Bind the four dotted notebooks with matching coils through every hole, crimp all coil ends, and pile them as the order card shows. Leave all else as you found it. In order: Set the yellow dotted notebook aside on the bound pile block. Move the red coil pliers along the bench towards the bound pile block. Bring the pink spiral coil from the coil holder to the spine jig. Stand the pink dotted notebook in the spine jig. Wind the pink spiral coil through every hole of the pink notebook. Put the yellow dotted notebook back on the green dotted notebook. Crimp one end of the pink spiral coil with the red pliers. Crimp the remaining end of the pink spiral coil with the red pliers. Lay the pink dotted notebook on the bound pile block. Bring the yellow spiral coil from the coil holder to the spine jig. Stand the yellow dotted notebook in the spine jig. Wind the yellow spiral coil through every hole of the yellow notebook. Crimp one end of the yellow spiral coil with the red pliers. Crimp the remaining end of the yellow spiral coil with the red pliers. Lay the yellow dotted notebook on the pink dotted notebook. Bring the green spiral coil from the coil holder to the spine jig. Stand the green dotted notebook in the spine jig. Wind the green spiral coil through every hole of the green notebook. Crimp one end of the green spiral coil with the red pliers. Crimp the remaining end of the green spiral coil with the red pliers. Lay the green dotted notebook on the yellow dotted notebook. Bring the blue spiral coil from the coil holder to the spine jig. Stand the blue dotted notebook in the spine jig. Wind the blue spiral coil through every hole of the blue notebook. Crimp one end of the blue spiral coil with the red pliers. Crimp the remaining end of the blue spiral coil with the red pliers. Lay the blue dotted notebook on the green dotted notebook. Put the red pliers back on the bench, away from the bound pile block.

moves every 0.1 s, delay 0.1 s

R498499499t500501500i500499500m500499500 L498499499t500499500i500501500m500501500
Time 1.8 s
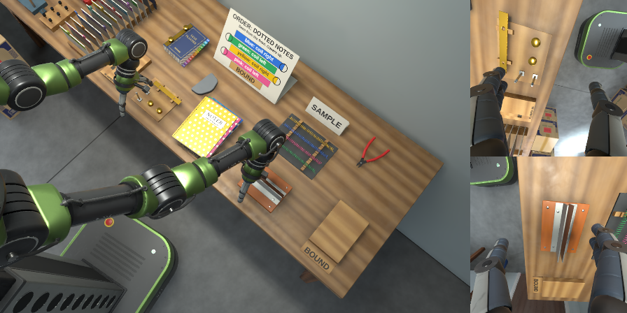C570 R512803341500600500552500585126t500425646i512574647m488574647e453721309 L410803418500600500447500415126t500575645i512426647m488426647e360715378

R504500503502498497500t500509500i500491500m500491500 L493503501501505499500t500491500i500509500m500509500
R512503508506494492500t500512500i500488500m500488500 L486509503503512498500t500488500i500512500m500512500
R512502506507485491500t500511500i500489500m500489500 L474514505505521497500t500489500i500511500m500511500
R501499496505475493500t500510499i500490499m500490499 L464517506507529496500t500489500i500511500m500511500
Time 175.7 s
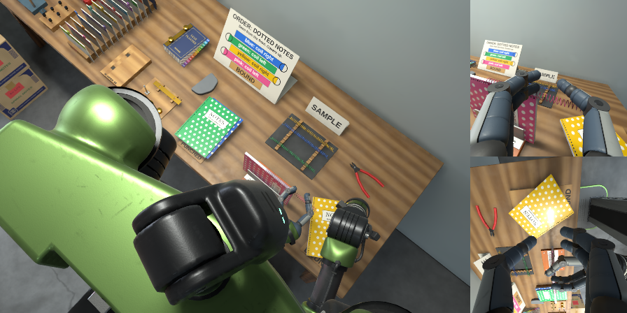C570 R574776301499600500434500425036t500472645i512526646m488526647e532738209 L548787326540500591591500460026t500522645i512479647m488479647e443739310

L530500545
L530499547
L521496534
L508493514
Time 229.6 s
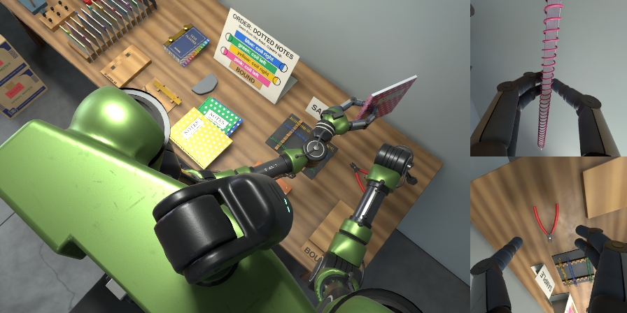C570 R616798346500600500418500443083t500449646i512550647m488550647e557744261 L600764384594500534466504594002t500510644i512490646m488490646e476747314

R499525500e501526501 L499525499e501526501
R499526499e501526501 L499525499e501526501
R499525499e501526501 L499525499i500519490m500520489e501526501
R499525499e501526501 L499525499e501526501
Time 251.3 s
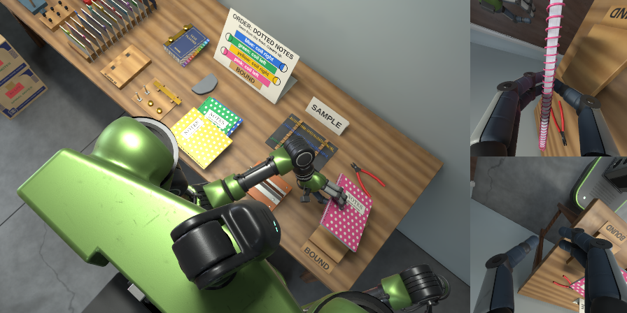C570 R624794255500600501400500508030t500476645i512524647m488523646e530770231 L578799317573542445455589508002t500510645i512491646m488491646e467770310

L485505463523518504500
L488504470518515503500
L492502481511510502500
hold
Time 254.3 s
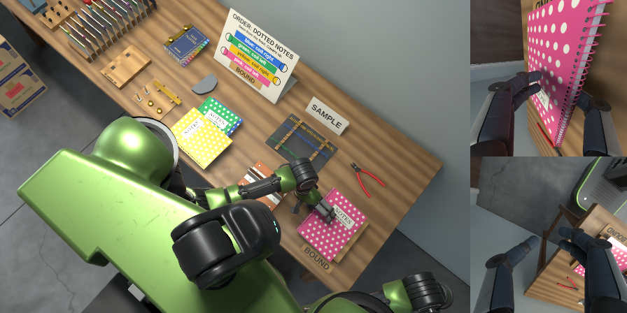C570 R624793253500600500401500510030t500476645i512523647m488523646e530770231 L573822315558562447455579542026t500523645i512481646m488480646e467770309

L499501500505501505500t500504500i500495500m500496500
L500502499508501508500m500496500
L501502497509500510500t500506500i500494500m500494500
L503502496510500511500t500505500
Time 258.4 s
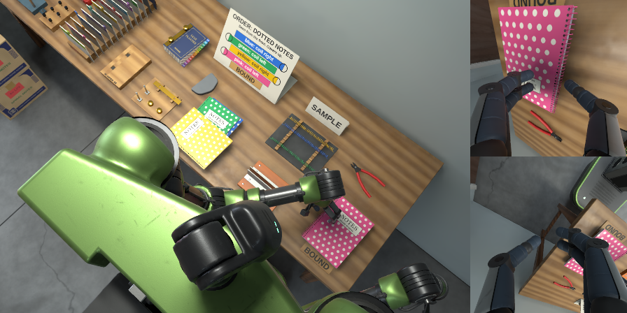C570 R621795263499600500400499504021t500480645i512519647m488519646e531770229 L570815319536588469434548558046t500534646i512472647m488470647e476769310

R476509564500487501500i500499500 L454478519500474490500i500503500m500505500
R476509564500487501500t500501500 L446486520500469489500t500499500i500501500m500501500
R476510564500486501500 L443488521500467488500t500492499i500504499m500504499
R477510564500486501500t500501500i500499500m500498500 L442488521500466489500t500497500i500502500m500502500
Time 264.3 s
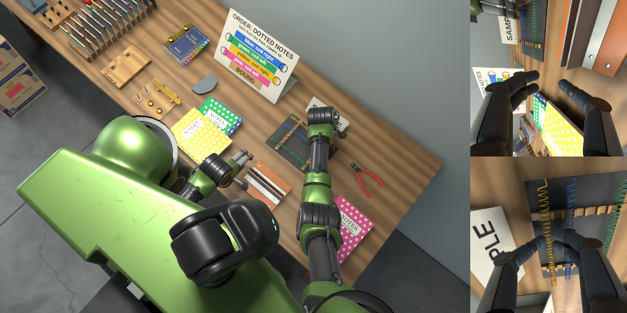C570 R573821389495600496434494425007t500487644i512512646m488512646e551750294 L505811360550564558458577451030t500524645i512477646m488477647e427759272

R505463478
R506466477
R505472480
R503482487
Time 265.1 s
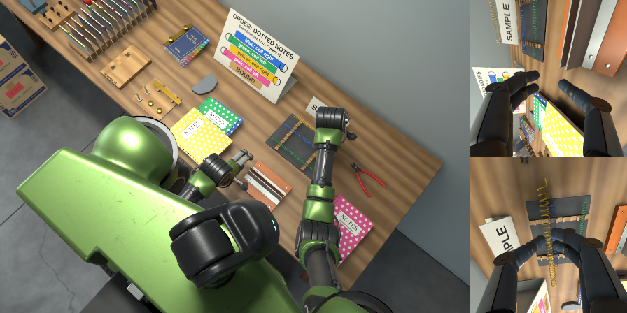C570 R575807381495600495434493425007t500487644i512512646m488512646e551756285 L506811360550564558458577451030t500524645i512477646m488477647e427759273

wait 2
R500497499 L500497499
R500492499e500492501 L500492499e501493501
R500483499e500483501 L500483499e501484501
R500474499e500475501 L500474499e501476501
R500467499e500472501 L500467499e501473500
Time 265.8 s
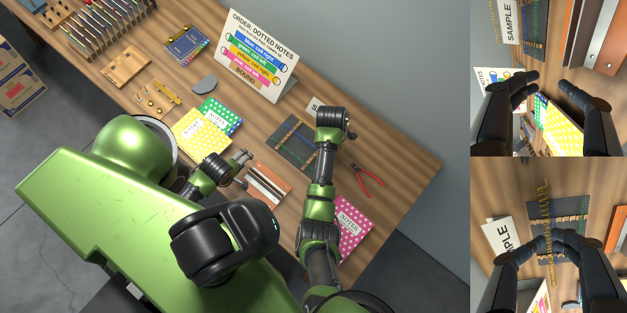C570 R575803381495600495434493425007t500487644i512512646m488512646e551751285 L506808360550564558458577451030t500524645i512477646m488477647e427755273

R500466498e500472501 L500467498e501473500
R500469499e500472501 L500470499e501473500
R500472499e500472501 L500472499e501473501
R500473499e500472501 L500472499e501473501
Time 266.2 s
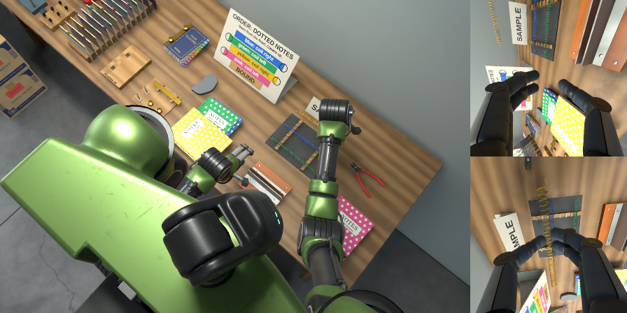C570 R575793381495600495434493425007t500487644i512512646m488512646e551742285 L506798360550564558458577451030t500524645i512477646m488477647e427746273

R500473499e500472500 L500472499e501473500
R500474499e500473500 L500474498e501473500
R500478498e500473500 L499479498e501474500
R499486498e500481500 L499487498e501481500
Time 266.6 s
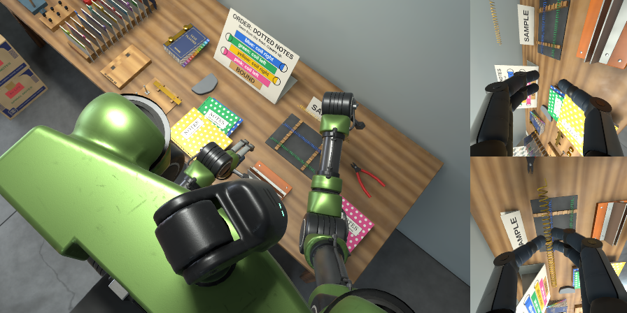C570 R575784381495600495434493425007t500487644i512512646m488512646e551733285 L506789360550564558458577451030t500524645i512477646m488477647e427736273

hold
L500498499
R500499499t500507498i500493498m500491497
hold
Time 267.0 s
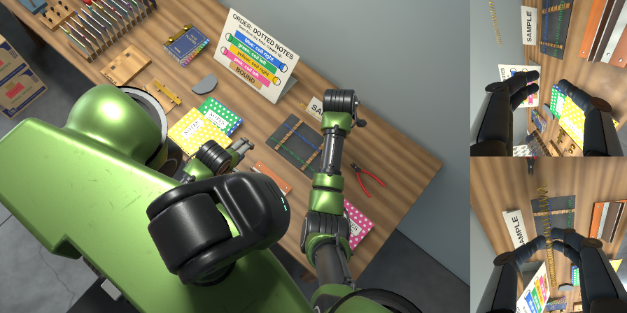C570 R575782381495600495434493425007t500487644i512512646m488512646e551731285 L505786360550564558458577451030t500524645i512477646m488477647e427734272

hold
Ri500494498m500493497
Rt500507497i500495498m500494497 L498501504499500502500
Rt500506498i500496499m500495498 L495505516497499505500
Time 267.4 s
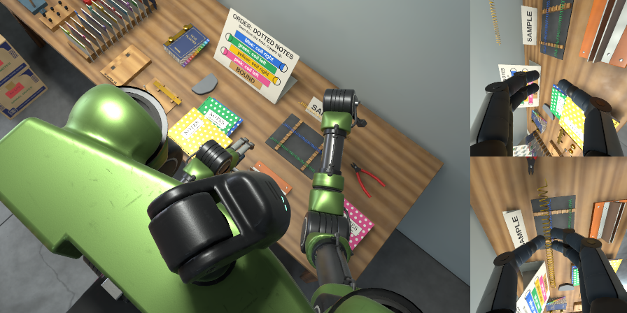C570 R575782381495600495434493425007t500486645i512511646m488511646e551731285 L505786360550564558458577451030t500524645i512477646m488477647e427734273

L489511531494498508500
L482516544492498511500
Rt500505498 L473519551492499511500
Rm500495498 L464520551493500509500
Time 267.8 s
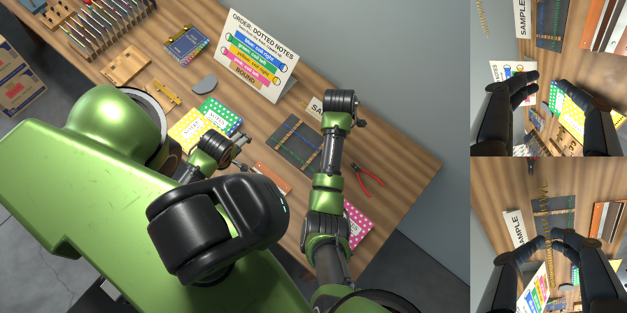C570 R575782381495600495434493425008t500486645i512512647m488512646e551731285 L501791371543572554452569446030t500524645i512477646m488477647e441740279

L456519547494500505500
Ri500496499 L449518541
L444517535499500499500
L441517530502501496500
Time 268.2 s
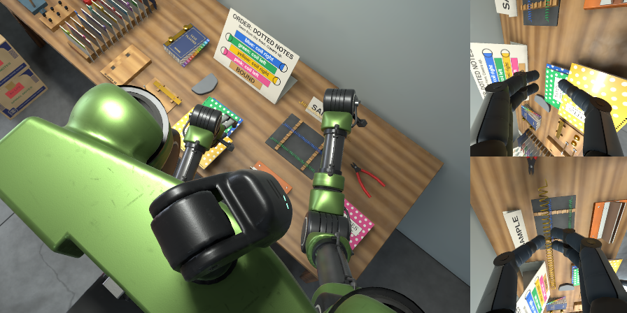C570 R575782381495600495434493425008t500486645i512512647m488512646e551731285 L487797387539578549448563442030t500524645i512477646m488477647e454743286

L439516526503501495500
L437516523505500494500
L436515521506499494500
L435515519507499494500
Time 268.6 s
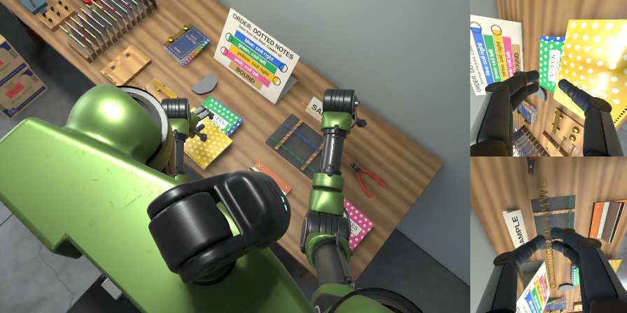C570 R575782381495600495434493425008t500486645i512512647m488512646e551731285 L466803396545574551452568444030t500524645i512477646m488477647e460745292

L438514517507499495500
L446512514507499496500
L460509509505499497500
L477504504
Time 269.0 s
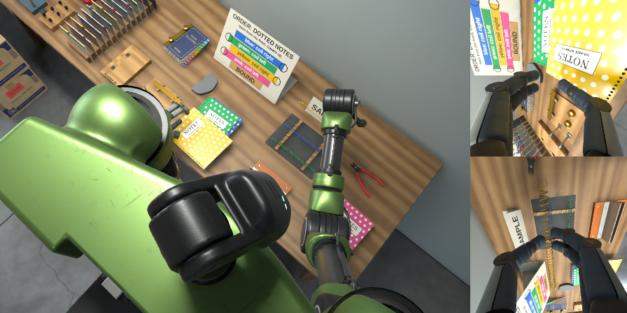C570 R575782381495600495434493425008t500486645i512512647m488512646e551731285 L447808402549566556457575450030t500524645i512477646m488477647e460746301

L490501501502499500500
hold
hold
hold
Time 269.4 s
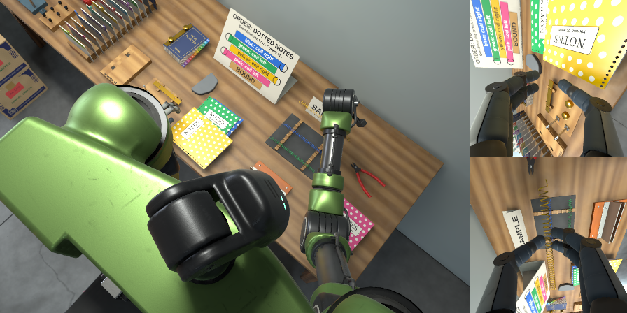C570 R575782381495600495434493425008t500486645i512512647m488512646e551731285 L442809403550564558458576451030t500524645i512477646m488477647e460746302

hold
B496494500
B488483500
B478470500
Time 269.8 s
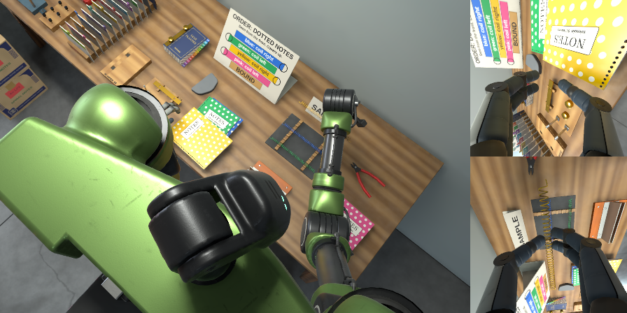C570 R575782380495600495434493425008t500486645i512512647m488512646e552731282 L443809402549565558458576451030t500524645i512477646m488477647e461746299

B470461500
B467456499
B469457499
B475465500
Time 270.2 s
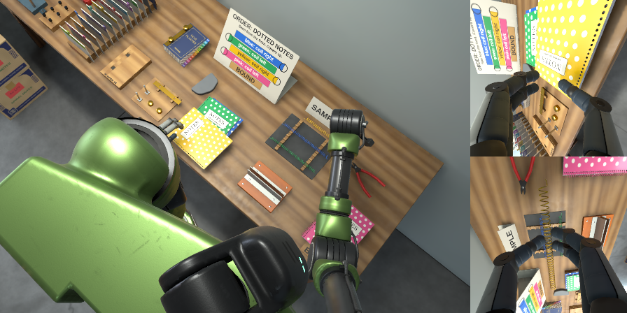C570 R580781359495600496434494425008t500486645i512512647m488512646e557731261 L448808381549564558458577451030t500524645i512477646m488477647e466746278

B484478500
hold
hold
hold
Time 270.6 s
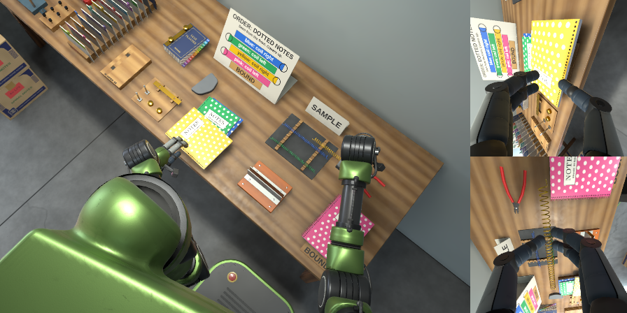C570 R583781349495600496434494425008t500486645i512512647m488512646e558730255 L451808371549564559458577451030t500524645i512477646m488477647e467746272

hold
hold
hold
hold
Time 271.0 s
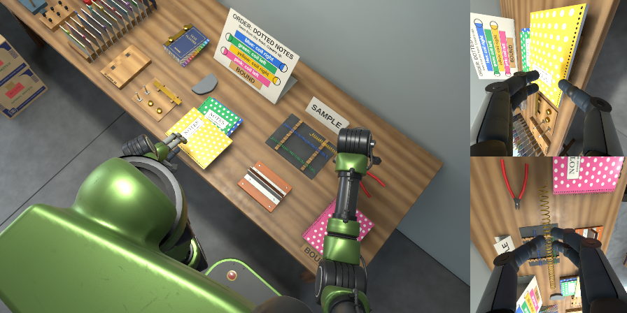C570 R582782351495600495434493425008t500486645i512512647m488512646e558731255 L450809373549565558458576451030t500524645i512477646m488477647e467746272

hold
L499501502
hold
hold
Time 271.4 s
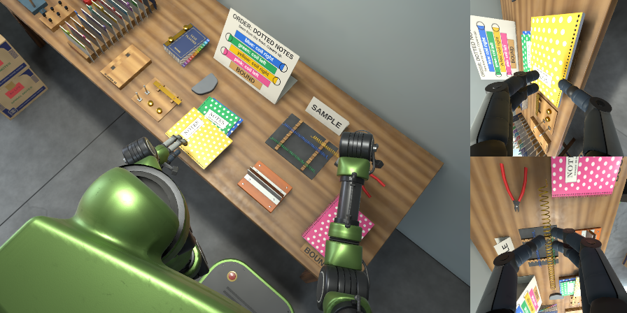C570 R583782350495600495434493425008t500486645i512512647m488512646e558731255 L450809373549565558458576451030t500524645i512477646m488477647e467746272

hold
L501508498500501500500
L502518499500503500500
L503527501500504500500
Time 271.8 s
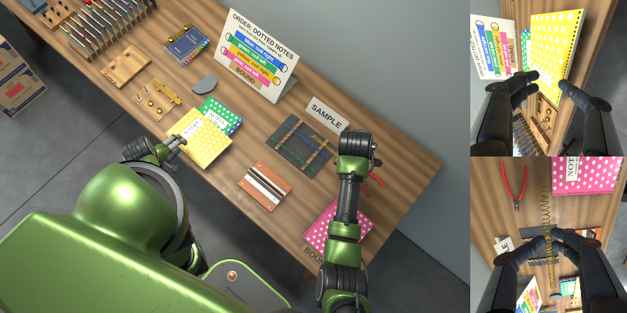C570 R583782350495600495434493425008t500486645i512512647m488512646e558731255 L450810373550565558458576451030t500524645i512477646m488477647e467746273

Rt500504498i500496498m500496498 L503529503501504500500
L505524505501503500500
R500499499 L508517507
Rt500506498i500495498m500495498 L510509509
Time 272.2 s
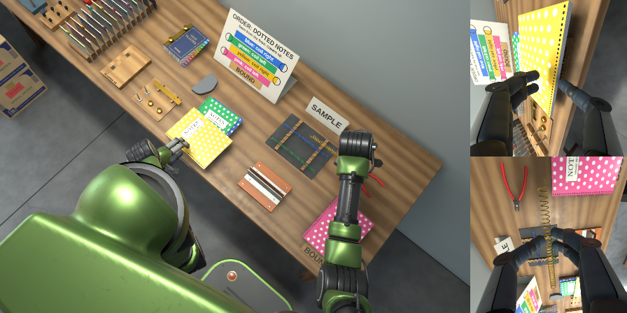C570 R583782351495600495434493425008t500486645i512511646m488511646e558731255 L451819374553564556456577453030t500524645i512477646m488477647e465746276

Rt500508497i500494498m500493498 L511504509
Rt500509497i500493498 L509501507
Ri500493497m500493497 L505500503
hold
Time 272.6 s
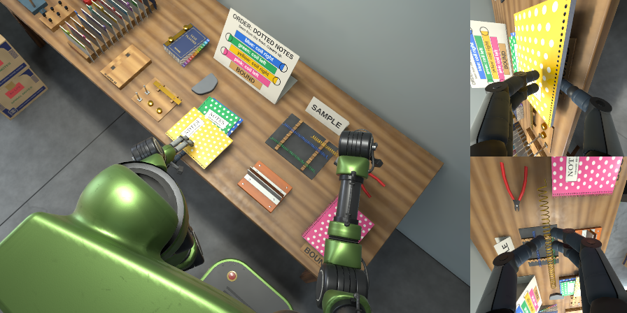C570 R583782351495600495434493425007t500487645i512511646m488511646e558731255 L455821377553564556456577454030t500524645i512477646m488477647e464746278

Rt500508497i500494497m500493497 Lt500501500i500504500m500504500
Rt500507498i500495498m500494498 Li500505500m500505500
Lm500505500
Li500505500m500505500
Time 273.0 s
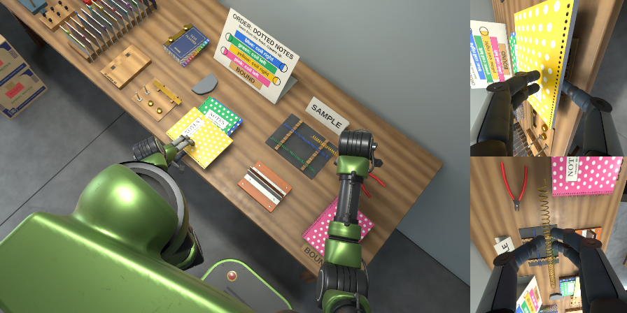C570 R583782351495600495434493425008t500486645i512511646m488511646e558731255 L455821378553564556456577454028t500525645i512480646m488480647e464746278

Li500505500m500505500
Li500505500m500505500
Rt500506498m500494498 Li500505500m500505500
Ri500496499m500495498 Li500505500m500505500
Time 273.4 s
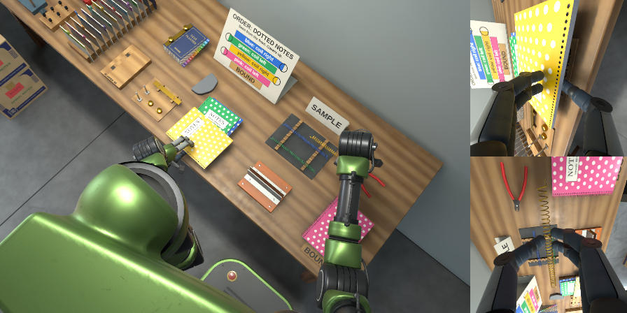C570 R583782351495600495434493425008t500486645i512511646m488512646e558731255 L455821377553564556456577454022t500525645i512486646m488486647e464746278

Li500505500m500505500
Li500505500m500505500
Rt500505498 Li500505500m500505500
Li500505500m500505500
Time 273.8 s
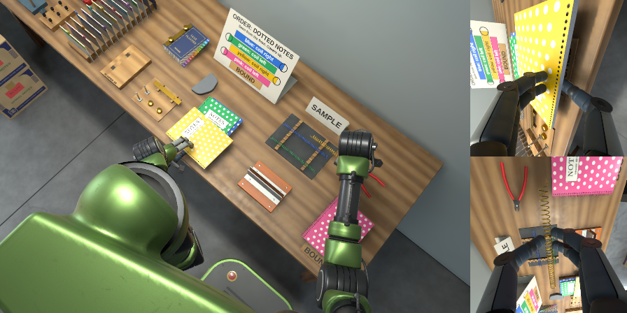C570 R583782351495600495434493425008t500486645i512512647m488512646e558731255 L455821378553564556456577454017t500525645i512491647m488492647e464746278

Rm500496498 Lt500495499i500503498m500504498
Li500503498
Lt500493499i500504498m500505498
Lm500505498
Lt500493498i500506498m500506498
Rt500506498i500495498m500494498 Lm500507497
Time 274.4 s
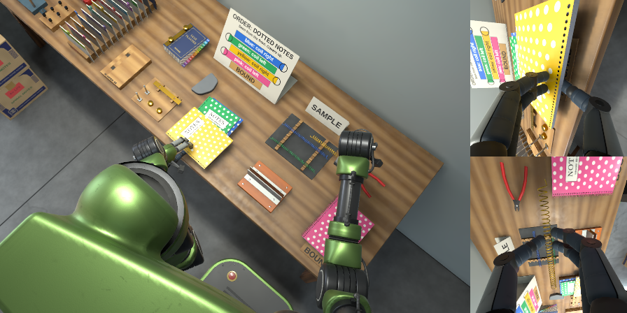C570 R583782351495600495434493425008t500486645i512512647m488512646e558731255 L455821377553564556456577454013t500523645i512493646m488493647e464746278

Lt500492497i500507497m500508496
Li500508497m500509496
Lt500491497
R500500491503500498500 L501492500t500490496i500509496m500509496
R499502476507500494500 L502480502499500501500
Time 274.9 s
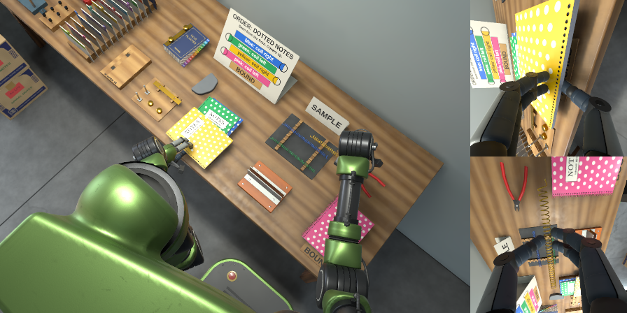C570 R583782350496600496434494425008t500486645i512512646m488512646e558731254 L455821378553564556456577454013t500523645i512493646m488493646e464746278

R498505457512499489500 L505467505t500488496i500510496m500510496
R498507440516499485500 L509460508
R498507430519499483500 L512456511t500489496i500509496m500509496
R498508426520499482500 L514454513t500488496i500509496m500509496
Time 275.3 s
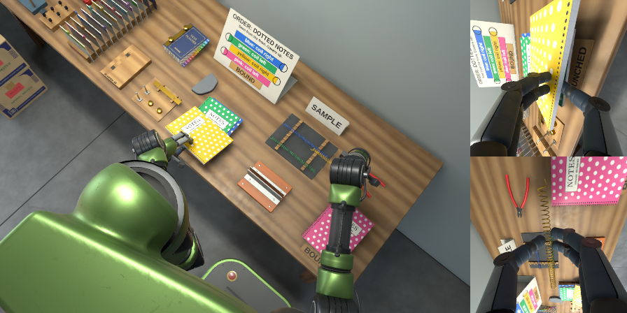C570 R583784335510599512435516426008t500486645i512512646m488512646e553742230 L457809380552565556456576453006t500519644i512496645m488496645e465746277

R498508426521498482500 L514450511500502501500t500488496i500509496m500510496
R498509426521498481500 L515444506502503503500t500488496i500510495m500510495
R498509427521498481500 L522445499506507508500t500488496i500511495m500511495
R498509428520499481500 L534455492511512515500t500488496i500513494m500513494
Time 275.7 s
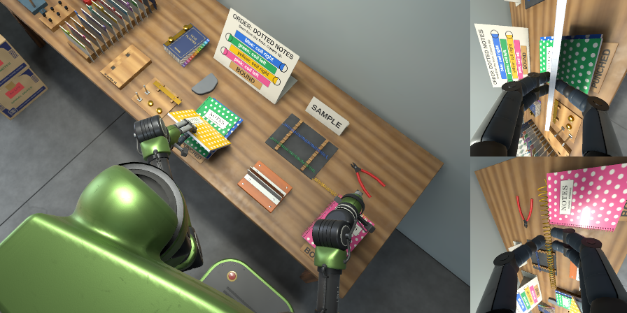C570 R583787311530589535443546432008t500486645i512512646m488512646e548745193 L462792383551566555451575456003t500517643i512496645m488497646e465746277

R498509429520498482500 L545467486514517521500t500487495i500514493m500514493
R497510429520498482500 L549476483516520524500
R497510433519497483500 L549480481518521525500t500485494i500515492m500515492
R497509442517498485500 L547483479519522525500
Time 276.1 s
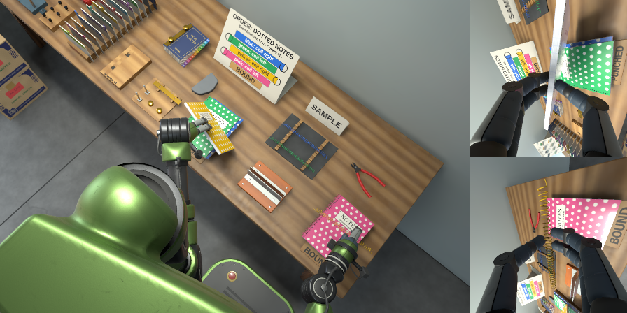C570 R583789288546571553455570445008t500486645i512512646m488512646e549737166 L477783379545569556426564480003t500517643i512497646m488497646e465745265

R497505457514498488500 L544484476519523525500t500484493i500516491m500516491
R497503475 L541486474518524525500
L538488472518524525500t500483493i500517491m500517491
L535490471518524524500
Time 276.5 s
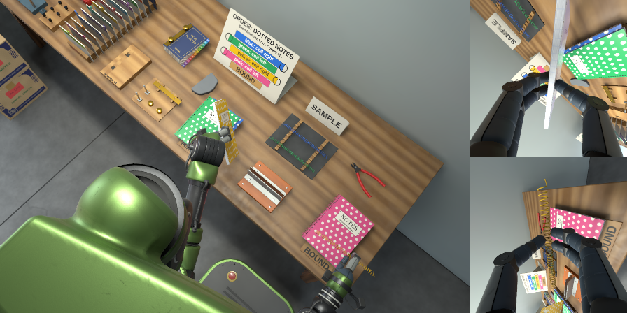C570 R582790277552559562464581453008t500486645i512512646m488512646e552733157 L492778370540570559409540514002t500516643i512497645m488497646e457743254

L532491469518524524500
L529493466518524523500
L526495464518525523500
L524497462518525523500
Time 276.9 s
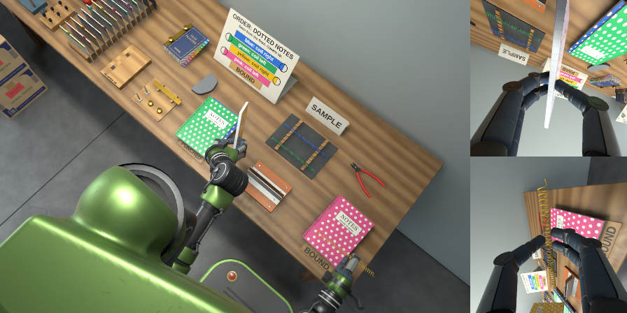C570 R582791277552559562464581453008t500486645i512512646m488512646e553733157 L502775360537568563411508544002t500516643i512497645m488497646e444739249

L521498461518526524500
L519500460518526524500
L517502460518526523500
L515504459518526523500
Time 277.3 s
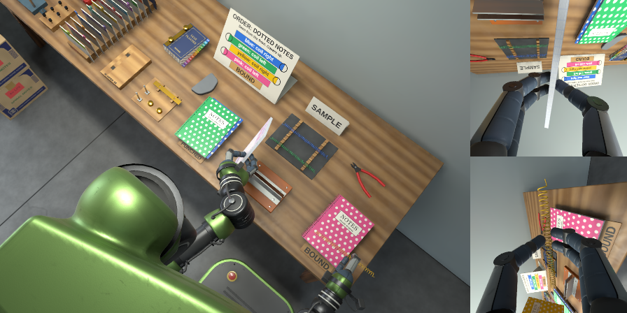C570 R582791277552559562464581453008t500486645i512512646m488512646e552733157 L509775346537566565430473567002t500517643i512498645m488497646e428735253

L513506458518526522500
L512508457517526523500
L511509457517527522500
L510511457516527522500
